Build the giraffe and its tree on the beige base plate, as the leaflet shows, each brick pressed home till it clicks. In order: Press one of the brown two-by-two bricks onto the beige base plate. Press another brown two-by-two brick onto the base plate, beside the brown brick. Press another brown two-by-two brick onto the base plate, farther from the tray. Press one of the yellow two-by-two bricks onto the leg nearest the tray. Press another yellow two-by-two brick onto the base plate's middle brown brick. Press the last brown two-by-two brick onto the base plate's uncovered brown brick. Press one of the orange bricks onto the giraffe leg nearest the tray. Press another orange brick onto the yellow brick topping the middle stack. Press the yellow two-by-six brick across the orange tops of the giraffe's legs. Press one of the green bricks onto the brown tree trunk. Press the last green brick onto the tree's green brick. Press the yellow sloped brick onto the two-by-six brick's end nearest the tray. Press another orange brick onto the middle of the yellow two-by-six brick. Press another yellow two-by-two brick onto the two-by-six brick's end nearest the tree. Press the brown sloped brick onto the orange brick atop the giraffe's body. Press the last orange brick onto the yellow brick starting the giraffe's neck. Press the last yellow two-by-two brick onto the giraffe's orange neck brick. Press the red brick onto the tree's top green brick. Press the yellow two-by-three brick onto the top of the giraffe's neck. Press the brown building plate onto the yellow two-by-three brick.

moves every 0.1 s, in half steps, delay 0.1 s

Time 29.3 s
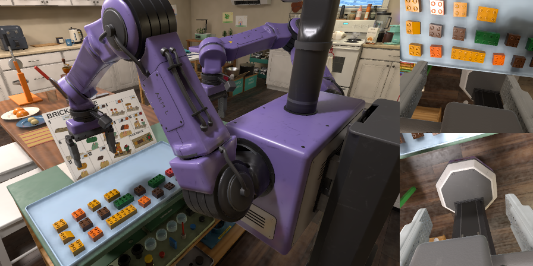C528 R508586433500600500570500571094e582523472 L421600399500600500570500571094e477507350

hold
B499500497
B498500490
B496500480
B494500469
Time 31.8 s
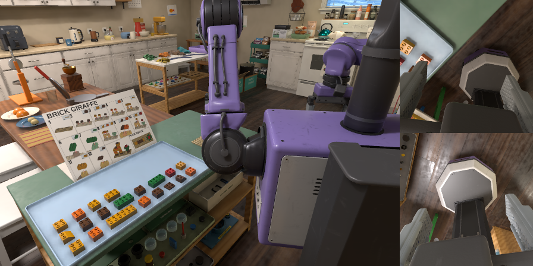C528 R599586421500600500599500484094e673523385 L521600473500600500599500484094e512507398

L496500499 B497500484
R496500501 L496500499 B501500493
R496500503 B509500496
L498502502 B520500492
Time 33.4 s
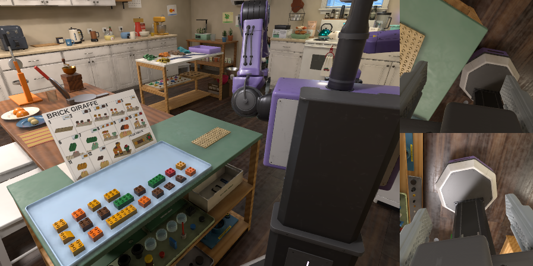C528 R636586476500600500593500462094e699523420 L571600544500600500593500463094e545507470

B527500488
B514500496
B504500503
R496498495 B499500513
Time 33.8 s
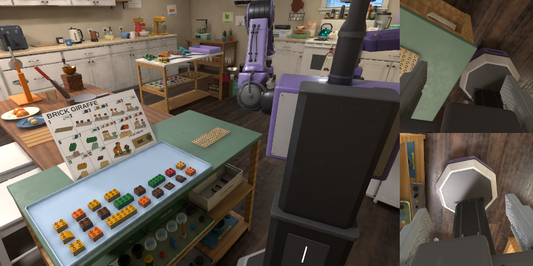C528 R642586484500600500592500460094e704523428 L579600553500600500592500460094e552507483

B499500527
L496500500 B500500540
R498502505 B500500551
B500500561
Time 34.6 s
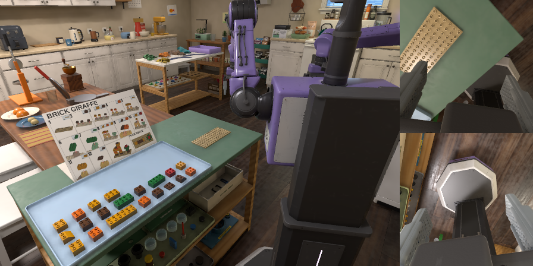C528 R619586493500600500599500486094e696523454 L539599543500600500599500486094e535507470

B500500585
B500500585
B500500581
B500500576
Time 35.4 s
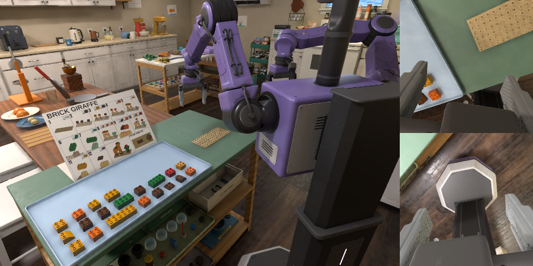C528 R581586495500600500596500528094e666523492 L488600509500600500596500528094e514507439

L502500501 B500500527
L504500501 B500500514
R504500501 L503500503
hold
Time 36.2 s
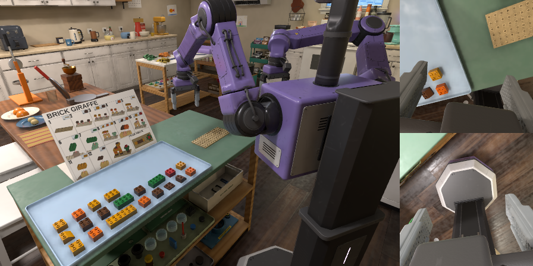C528 R576586495500600500594500534094e659523498 L482600502500600500594500534094e511507433

E511499
E535498
E569496
E604494
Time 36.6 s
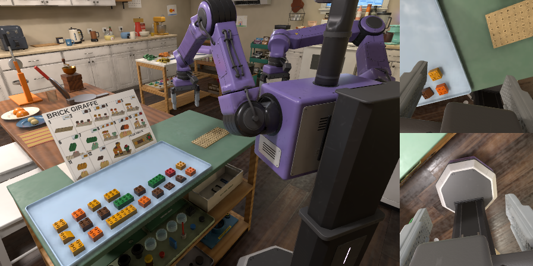C528 R576586495500600500594500534094e659523498 L482600502500600500594500534094e511507433

E630493
E644492
E643492
E626493
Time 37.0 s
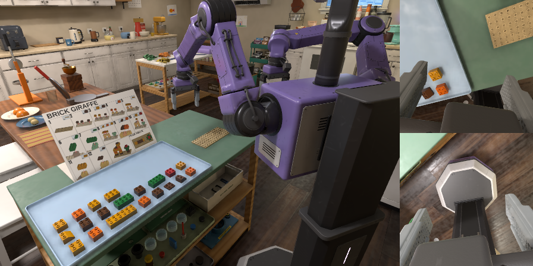C528 R576586495500600500594500534094e659523498 L482600502500600500594500534094e511507433

E597494
hold
hold
hold
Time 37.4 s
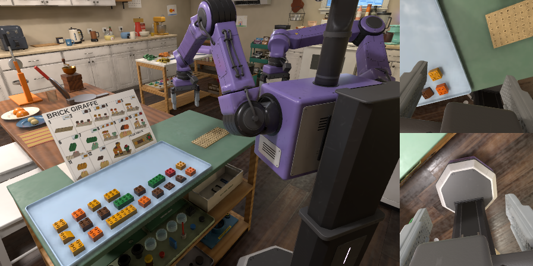C528 R576586495500600500594500534094e659523498 L482600502500600500594500534094e511507433

hold
hold
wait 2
R516500506 L496508484500506500460
R536500512 L491518465500514500460
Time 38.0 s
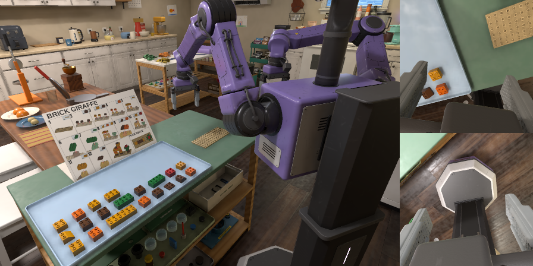C528 R576586495500600500594500534094e659523498 L482600502500600500594500534094e511507433

R561500522 L482532437500524500465
R579500527 L476540415500532500500
R592498530 L472548398500538500500
R597500533 L470554390500542500500
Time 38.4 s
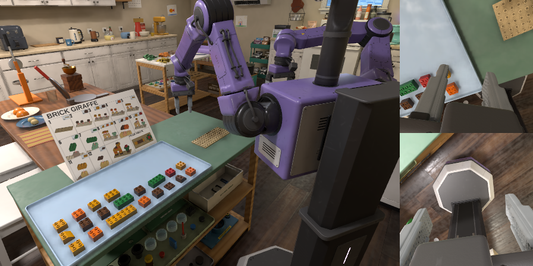C528 R584586498499600500594500534094e668525497 L480604493500600500597500523044e508505428

R597498533 L470556388500542500500
R598500535 L468556389500542500500
R598500535 L468556389498542500500e469502442
R598500535 L467556387498544500500e491498465
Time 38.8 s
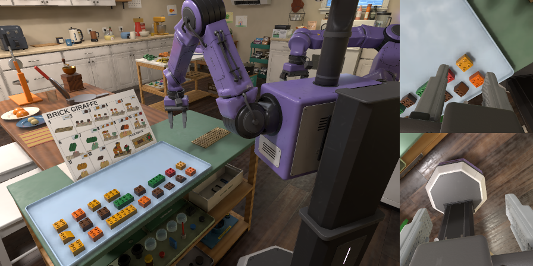C528 R601586504499600500594501534094e684531492 L474614475500600501600500498044e501504416

R595500534 L467556387498544500500e507494486
R591500533 L467556387499544502500e507496496
R577500528 L464556390500542502500e492502492
R559498522 L458556391499542502500e476510486
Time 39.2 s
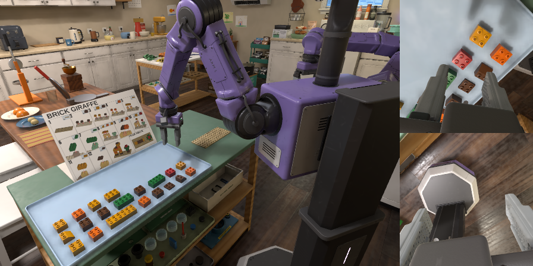C528 R617586509499600500594501534094e698540485 L469623455501600500596499472044e500504411

R534498512 L454556392498542500500e466516480
L456556391498542500500e461520477
L467554393498542500500e464520478
L476550397500538502500e468518481
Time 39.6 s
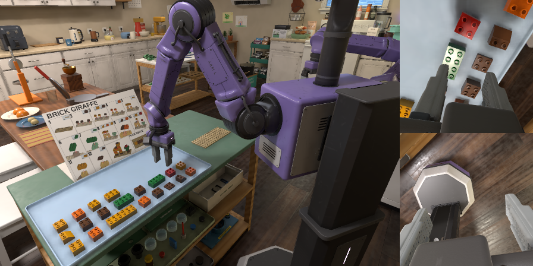C528 R625586512499600500594501534094e702545482 L462633437501600500586500449044e494507407

L487540415499528502500e476514487
L492528436499516502500e482510492
L495516464498508500500e491506496
Le496502501
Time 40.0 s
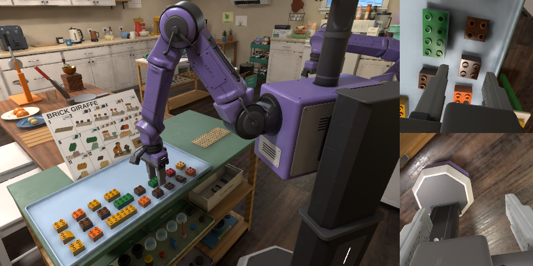C528 R625586512500600500594500534094e702544482 L459641421500600500575500434044e489510404

L499502496
hold
hold
L500512502500498500497
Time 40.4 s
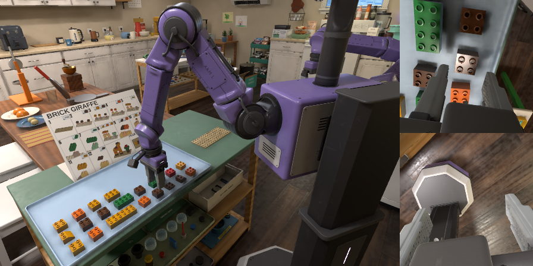C528 R625586512500600500594500534094e702544482 L458642419500600500574500433044e489510404

L500524502500498500496
L500542502
L500550502
L500548502
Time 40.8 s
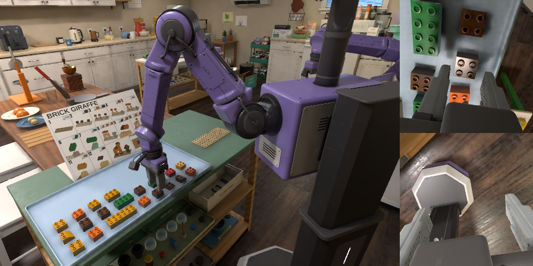C528 R625586512500600500594500534094e702544482 L459645420501600500575500433040e486512405

L500538500
L500522500
L500510500
hold
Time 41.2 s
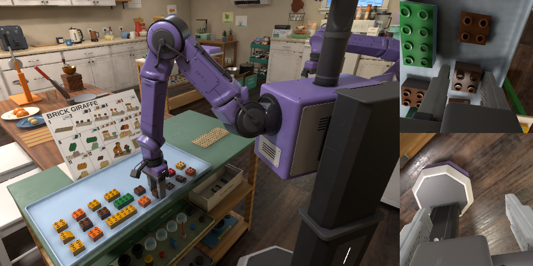C528 R625586512500600500594500534094e702544482 L459652420501600500575499433040e480517408

L500500500500500502497
L500500500500500502496
L500500500500500500497
hold
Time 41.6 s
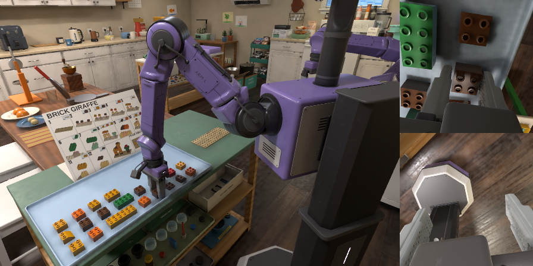C528 R625586512500600500594500534094e702544482 L459653420500600500575500433036e480517409

L500500500500500500497
hold
L500500500500500500497
hold
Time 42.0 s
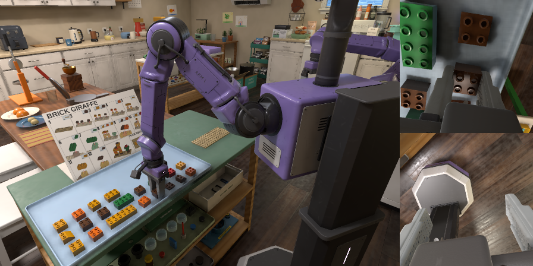C528 R625586512500600500594500534094e702544482 L458653420500600500575500433031e480517409

hold
L500500500500500500496
L500500500500500500508
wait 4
L500480500500500500490
L501460504
L503436522
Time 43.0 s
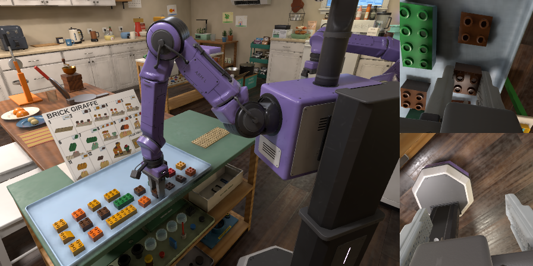C528 R625586512500600500594500534094e702544482 L459652420500600500575500433030e480517409

L510430547
L516446580
L525472607500498500500
L538494618
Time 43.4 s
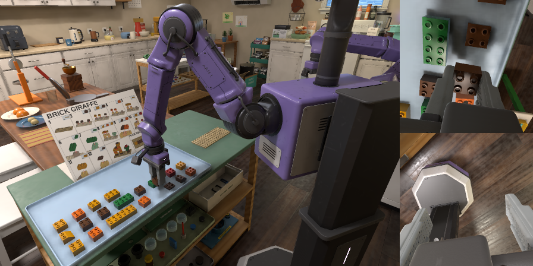C528 R625586512500600500594500534094e702544482 L460641426500600500575500433030e489510408

L549502622
L561502617
L566502613
R502500500 L566500613
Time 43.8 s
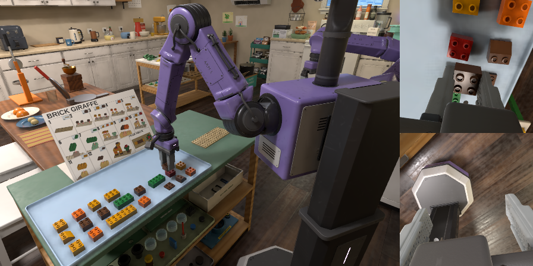C528 R625586512500600500594500534094e702544482 L467641447499600499575500434030e494510422

L562502616
L559502619501498498500
L555504620
L553502621
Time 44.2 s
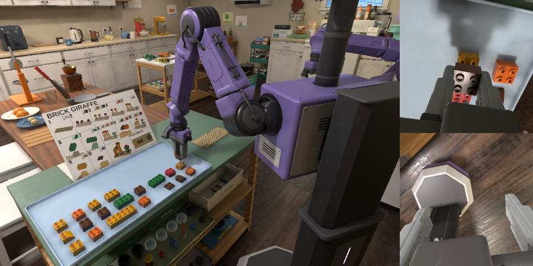C528 R625586512500600500594500534094e702544482 L478641466499600499575500434030e501512434

L553502621
L552502623
L552502623
L552502623e545538563
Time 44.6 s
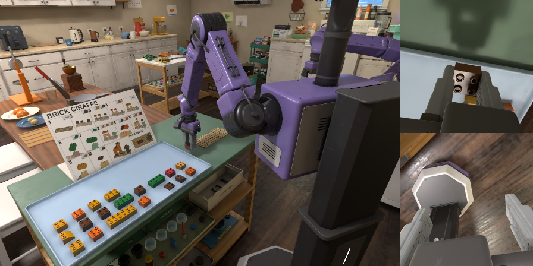C528 R625586512500600500594500534094e702544482 L487641487500600499576500435030e507516445

L551502621e544542559
L549506613500498500500e539546556
L544510602
L531520575
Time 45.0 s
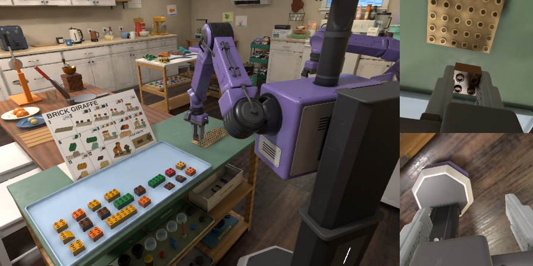C528 R625586512500600500594500534094e702544482 L496642507500600499576499435030e514523456

L518526545
L505522519
hold
hold
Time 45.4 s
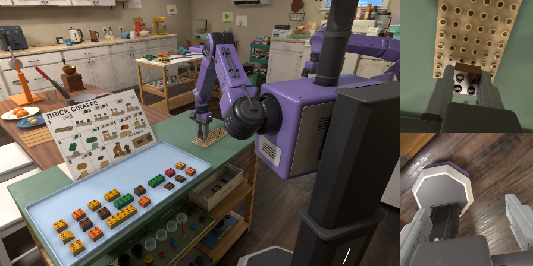C528 R625586512500600500594500534094e702544482 L501646517500600499576499436030e516530462

hold
hold
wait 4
L501508498502500501500
L501518496
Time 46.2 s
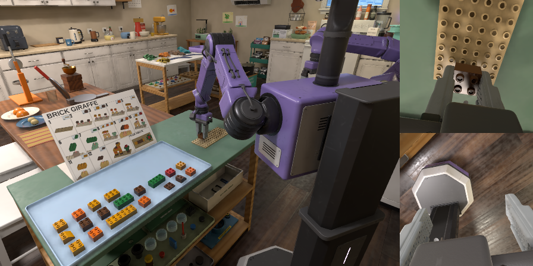C528 R625586512500600500594500534094e702544482 L500646518500600499576499436030e516530462

L500526494
L499526496
L500520498
L500512500
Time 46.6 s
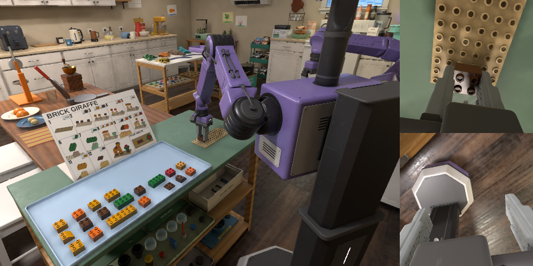C528 R625586512500600500594500534094e702544482 L500649517500600500576501436030e516532463

L500508500
L500510500
L500512500
L500514500
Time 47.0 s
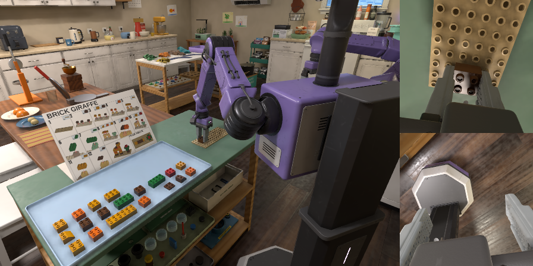C528 R625586512500600500594500534094e702544482 L500651517500600500576501436030e516533463

L500518500500500498500
L500522500498500499500
L500518500
hold
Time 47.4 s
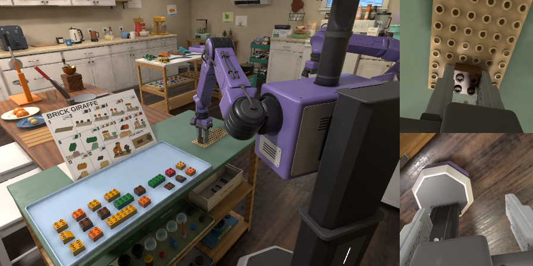C528 R625586512500600500594500534094e702544482 L500652517500600501576501435030e516534464

hold
hold
L500510500
L500502500500500500514
L500500500
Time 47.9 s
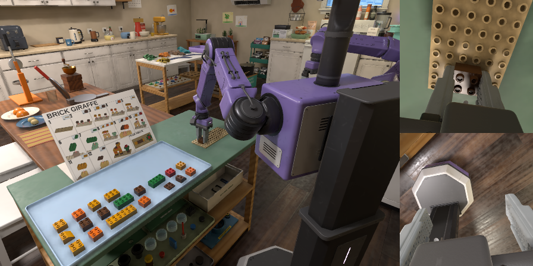C528 R625586512500600500594500534094e702544482 L500652517500600501576501436030e515534464

hold
hold
hold
hold
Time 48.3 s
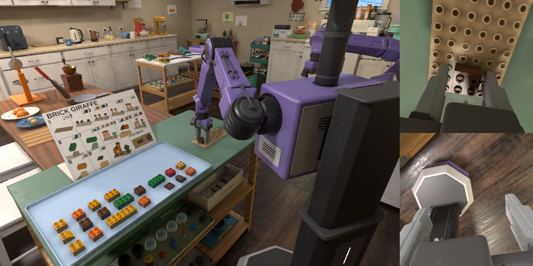C528 R625586512500600500594500534094e702544482 L501652517500600501576501435044e516534464

hold
hold
hold
L500480498
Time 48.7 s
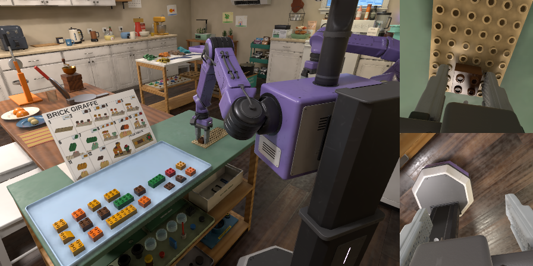C528 R625586512500600500594500534094e702544482 L500652517500600500576501435044e516534464

L497462495
L486440477
L471438452
L452452424500502500500
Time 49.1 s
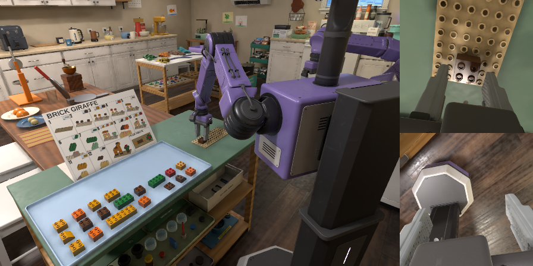C528 R625586512500600500594500534094e702544482 L499646515499600501576501435044e516530461

L438476402
L431494392498502499500
L430502388498502499500
L431502390
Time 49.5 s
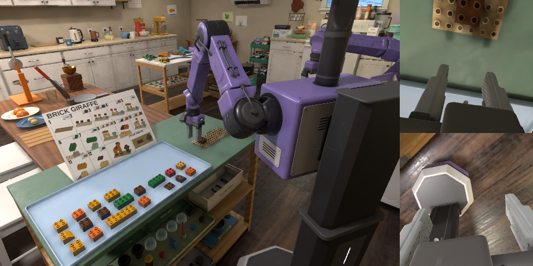C528 R625586512500600500594500534094e702544482 L489641499500600501576501435044e510521452

L430502388498502500500
L431502390e459478444
L430502388498502500500e459482442
L431502390500502500500e458486440
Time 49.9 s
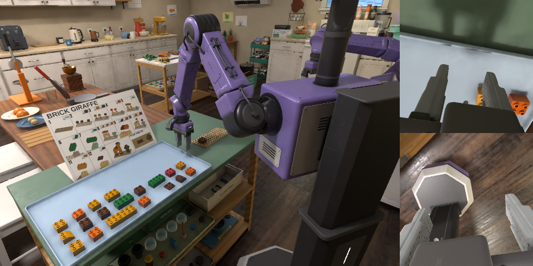C528 R625586512500600500594500534094e702544482 L477641480500600501575500434044e501516442

L431500390e455488435
L429500390500502500500
L429502390498502500500
L428502388
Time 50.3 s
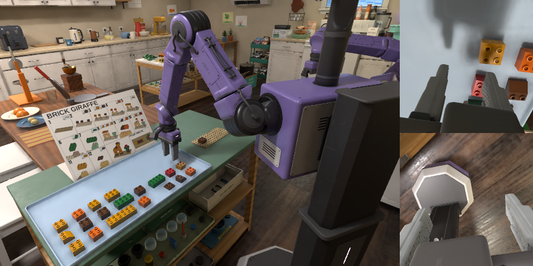C528 R625586512500600500594500534094e702544482 L465641461501600501574500433044e493514430

L431502390499502502500
L430500388
L431502390498502500500
L432502394498502500500
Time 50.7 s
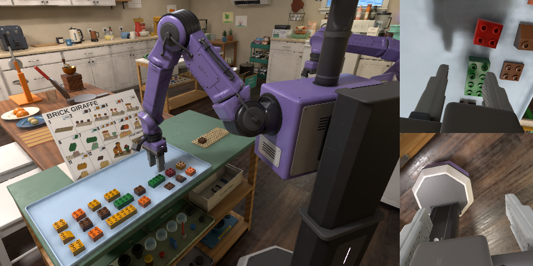C528 R625586512500600500594500534094e702544482 L453642442500600501573501432044e486514418

L436502401e481510451
L446500419e489506474
L460498440e496504493
L477498467e498502500
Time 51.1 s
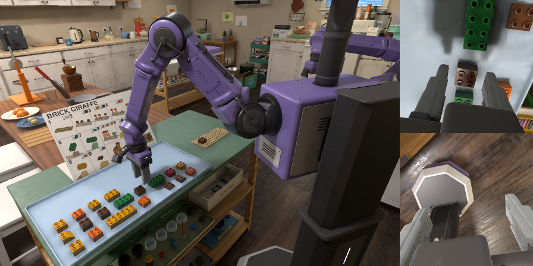C528 R625586512500600500594500534094e702545482 L443642426500600501573500431044e482515407

hold
hold
hold
hold
L500510500500500500497
